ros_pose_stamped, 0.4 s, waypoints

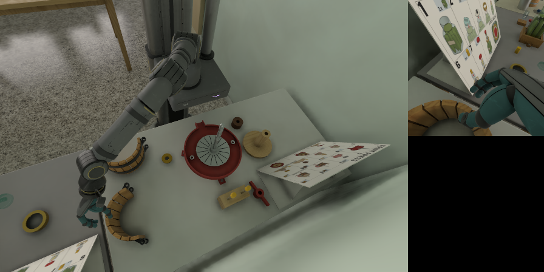R 513 -459 152, 50 24 -83, 0 -96 -28, 38, tips 13 14 105, 20 65 106, 6 65 105. Base. Camera 656 -251 832, -39 28 -88, 40 91 11
pose: {position: {x: 0.5133, y: -0.4594, z: 0.1516}, orientation: {x: -0.957, y: 0.034, z: -0.255, w: 0.136}}
gripper: {position: 0.0384}
thumb: {thumb_x: 0.0129, thumb_y: 0.0138, thumb_z: 0.1047}
index: {index_x: 0.0202, index_y: 0.0649, index_z: 0.1056}
middle: {middle_x: 0.0056, middle_y: 0.0647, middle_z: 0.1052}
base: {forward: 0.0000, left: 0.0000, turn_left: 0.000}

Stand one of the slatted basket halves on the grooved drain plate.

pose: {position: {x: 0.5203, y: -0.4546, z: 0.1217}, orientation: {x: -0.957, y: 0.034, z: -0.255, w: 0.136}}
gripper: {position: 0.0239}
thumb: {thumb_x: 0.0130, thumb_y: 0.0212, thumb_z: 0.1048}
index: {index_x: 0.0202, index_y: 0.0551, index_z: 0.1056}
middle: {middle_x: 0.0055, middle_y: 0.0567, middle_z: 0.1052}
base: {forward: 0.0000, left: -0.0006, turn_left: 0.000}
